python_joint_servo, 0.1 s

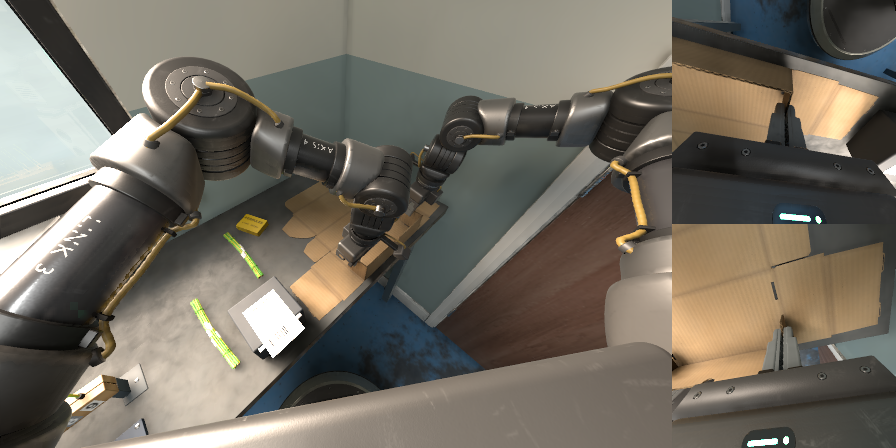R joints 105 41 -118 99 -63 6 -67, 562 -305 63, 11 9 -99, 57 -82 -1, 2. L joints 106 -21 -110 90 -71 10 57, 419 -104 62, 11 8 -99, -59 81 -1, 2. Torso joints 662. Base. Head -9 49. Camera 127 -11 554, 64 -10 -76, -15 -99 0
right.servo_j([1.840, 0.711, -2.052, 1.730, -1.105, 0.103, -1.161])
right.gripper.move(0.002)
left.servo_j([1.849, -0.375, -1.911, 1.569, -1.242, 0.180, 0.995])
left.gripper.move(0.002)
torso.move(0.662)
base.move(0.000, 0.000, 0.000)
head.move(-0.150, 0.862)

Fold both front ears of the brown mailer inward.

right.servo_j([1.836, 0.713, -2.047, 1.728, -1.112, 0.091, -1.109])
right.gripper.move(0.020)
left.servo_j([1.840, -0.376, -1.907, 1.563, -1.253, 0.186, 1.038])
left.gripper.move(0.020)
